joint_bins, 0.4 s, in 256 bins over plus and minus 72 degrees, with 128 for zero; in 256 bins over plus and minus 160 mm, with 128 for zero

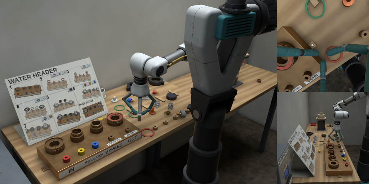R joints 60 17 -102 119 52 -89 -103, 353 78 52, 6 -1 -100, -87 -49 -4, 21, tips 0 -17 167, 14 8 166, -15 9 166. Torso joints 502. Base. Camera -590 666 787, 75 -46 -47, -52 -85 1

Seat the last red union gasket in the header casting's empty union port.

126 130 121 126 122 134 117 36 128 126 129 130 129 130 126 129 130 128 128 128 128
